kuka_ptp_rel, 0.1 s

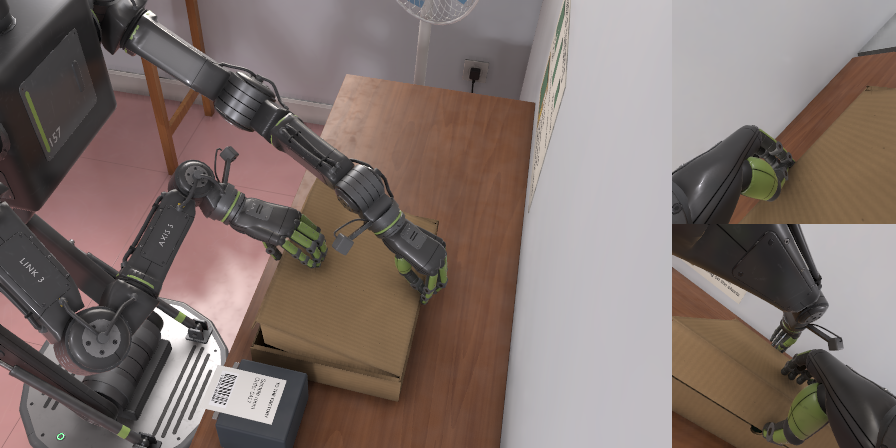R joints 45 19 -76 114 -9 -91 76, 475 -1 107, 38 1 -92, 92 1 38, 71, tips 15 3 124, 21 89 125, 4 90 125, -13 90 122, -27 90 109. L joints 59 0 -53 45 23 -46 27, 698 3 61, 17 -4 -98, -95 26 -17, 0, tips 15 -53 116, 25 -53 126, 4 -49 123, -12 -47 122, -28 -49 109. Torso joints 410. Base. Camera 734 -757 1041, -17 66 -73, 97 25 0

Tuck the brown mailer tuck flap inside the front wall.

R: PTP_REL {A1 0.03, A2 0.06, A3 -0.10, A4 -0.20, A5 -0.24, A6 0.35, A7 0.01}
R: GRIP(56.2)
L: PTP_REL {A1 -0.06, A2 0.00, A3 -0.02, A4 0.12, A5 -0.09, A6 -0.06, A7 0.11}
L: SET_thumb({thumb_x 1.7, thumb_y -9.1, thumb_z -3.3})
L: SET_index({index_x -1.1, index_y 5.8, index_z -2.1})
L: SET_middle({middle_x 0.2, middle_y 3.0, middle_z -1.6})
L: SET_ring({ring_x 0.0, ring_y -2.0, ring_z 0.0})
L: SET_little({little_x 0.0, little_y -1.0, little_z 0.0})
